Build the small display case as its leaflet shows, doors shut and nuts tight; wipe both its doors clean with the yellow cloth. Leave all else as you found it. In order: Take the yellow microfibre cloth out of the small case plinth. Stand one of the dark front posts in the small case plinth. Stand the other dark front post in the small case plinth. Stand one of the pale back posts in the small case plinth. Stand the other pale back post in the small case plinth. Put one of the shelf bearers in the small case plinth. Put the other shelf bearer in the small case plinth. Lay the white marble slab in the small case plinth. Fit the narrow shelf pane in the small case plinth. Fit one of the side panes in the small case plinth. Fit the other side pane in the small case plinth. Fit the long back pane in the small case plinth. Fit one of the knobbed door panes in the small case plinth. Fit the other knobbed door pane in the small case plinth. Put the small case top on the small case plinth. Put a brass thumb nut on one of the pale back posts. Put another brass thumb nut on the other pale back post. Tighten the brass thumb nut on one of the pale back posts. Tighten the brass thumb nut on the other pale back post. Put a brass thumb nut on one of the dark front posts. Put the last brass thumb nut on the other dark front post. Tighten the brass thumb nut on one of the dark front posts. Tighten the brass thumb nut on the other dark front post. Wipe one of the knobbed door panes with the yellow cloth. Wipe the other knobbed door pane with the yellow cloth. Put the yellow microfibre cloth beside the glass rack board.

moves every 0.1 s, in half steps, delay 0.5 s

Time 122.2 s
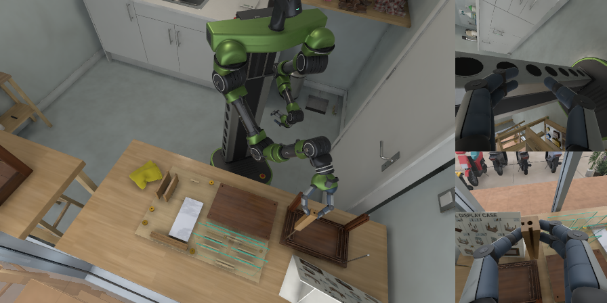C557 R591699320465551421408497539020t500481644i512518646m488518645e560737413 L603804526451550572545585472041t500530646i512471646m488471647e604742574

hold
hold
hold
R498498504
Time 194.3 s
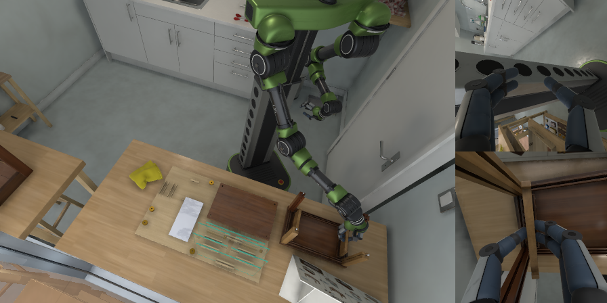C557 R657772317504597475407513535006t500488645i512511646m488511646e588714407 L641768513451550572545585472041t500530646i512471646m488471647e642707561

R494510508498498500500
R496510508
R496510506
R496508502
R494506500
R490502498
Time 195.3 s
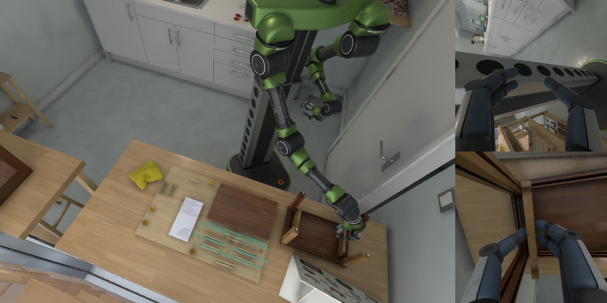C557 R656775318504597474407513534006t500488645i512511646m488511646e587715408 L641768513451550572545585472041t500530646i512471646m488471647e642707561

R510508496506500518500
R512510496504500518500
R512510498502500518500
R508512500500500516500
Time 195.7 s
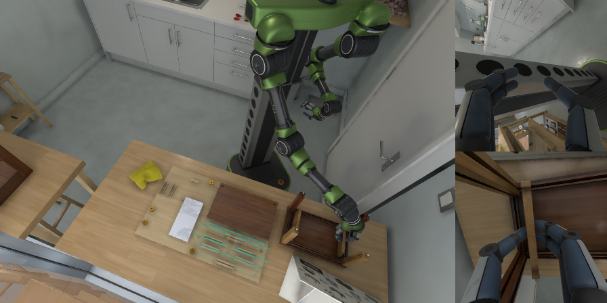C557 R655776317504597475407512534006t500488645i512511646m488511646e587715407 L641768513451550572545585472041t500530646i512471646m488471647e642707561

R506512500498500514500
R504512502
R496498500500500498500
hold
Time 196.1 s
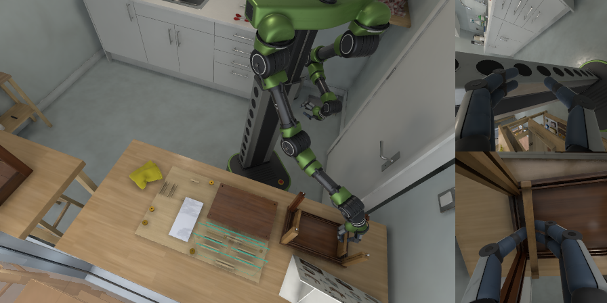C557 R657776317495597477406503534006t500488645i512511646m488511646e592710404 L641769513451550571545585472041t500530646i512471646m488471647e642707561

hold
hold
hold
hold
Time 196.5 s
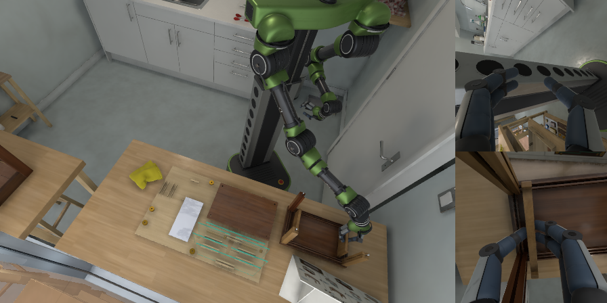C557 R659777317488596476406497534006t500488645i512511646m488511646e596706402 L641769513451550571545585472041t500530646i512471646m488471647e642707561

R500486502500500502500
R502474502500500506500
R504474504
R502482504
hold
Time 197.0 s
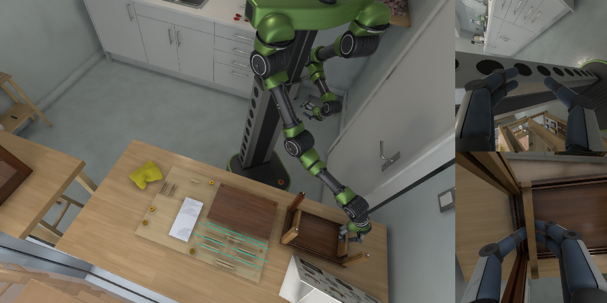C557 R658776316490597477406499534006t500488645i512511646m488511646e595707402 L641768513451550572545585472041t500530646i512471646m488471647e642707561

hold
Rm500476487
hold
R496500502496500496500
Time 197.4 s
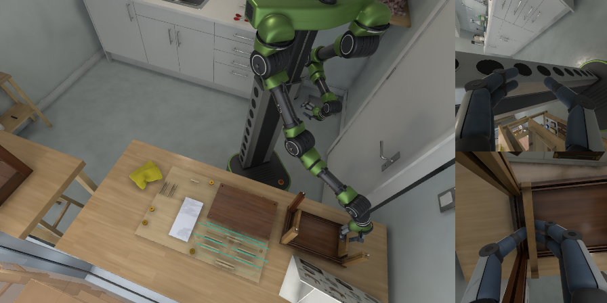C557 R659774316488597477406497534006t500488645i512511646m488511646e595707403 L641768513451550572545585472041t500530646i512471646m488471647e642707561

R492502504492500490500
R486504508488500484500
R484506510486500478500
R484506510486500478500
R488508508488500482500
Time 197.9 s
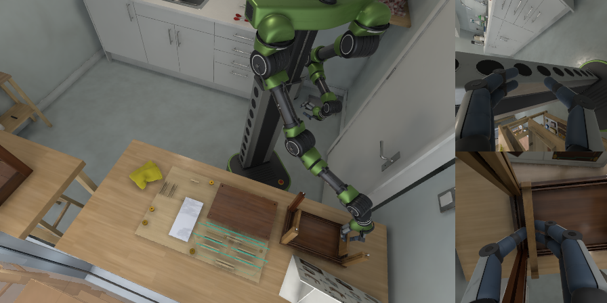C557 R659773317488596477406496534006t500488645i512511646m488511646e595707403 L641768513451550572545585472041t500530646i512471646m488471647e642707561

R492508504
R494508504
R496504506
R496500510
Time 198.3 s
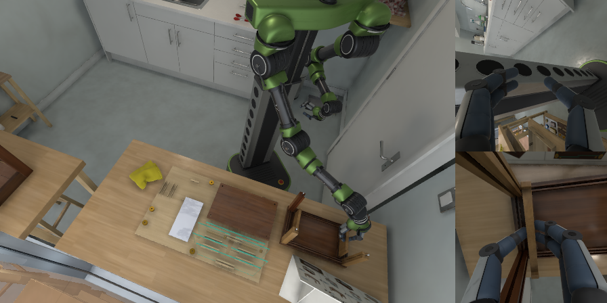C557 R658774317495596472406505534006t500488645i512511646m488511646e591713407 L641769513451550572545585472041t500530646i512471646m488471647e642707561

R496498512
R500500508502500506500
R504504504504500510500
R510506498508500516500
